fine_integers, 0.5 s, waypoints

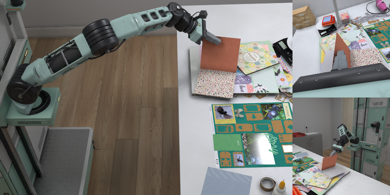R 960 100 157, 82 -3 -58, -4 -100 0, 0. Camera 784 -1249 1220, -7 70 -71, 100 4 -6
95967,10005,15692,27731,-490,14398,0

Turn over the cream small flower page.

93211,-5213,11473,27693,-464,14483,0
